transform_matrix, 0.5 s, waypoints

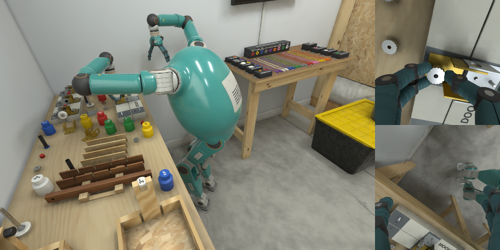R 355 -200 1061, 1 0 -100, -100 1 -1, 126, tips 0 -75 146, 12 74 147, -12 74 147. L 466 145 926, 0 0 -100, -55 -83 0, 16, tips 0 17 145, 12 -16 146, -12 -17 146. Base. Camera -387 948 1443, 36 -73 -57, -92 -40 -7
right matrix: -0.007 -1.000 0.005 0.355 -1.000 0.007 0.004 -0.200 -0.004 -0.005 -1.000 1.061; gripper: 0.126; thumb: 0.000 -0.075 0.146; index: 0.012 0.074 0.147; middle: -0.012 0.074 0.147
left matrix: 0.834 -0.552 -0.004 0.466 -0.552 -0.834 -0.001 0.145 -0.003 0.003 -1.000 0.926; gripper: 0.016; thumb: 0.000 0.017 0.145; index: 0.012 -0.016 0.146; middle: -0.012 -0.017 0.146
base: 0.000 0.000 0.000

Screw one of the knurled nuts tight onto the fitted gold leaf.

right matrix: -0.007 -1.000 0.005 0.356 -1.000 0.007 0.004 -0.200 -0.004 -0.005 -1.000 1.061
left matrix: 0.803 -0.595 -0.003 0.466 -0.595 -0.803 -0.001 0.144 -0.002 0.003 -1.000 0.920; gripper: 0.002; thumb: 0.000 0.008 0.142; index: 0.012 -0.009 0.144; middle: -0.012 -0.009 0.144
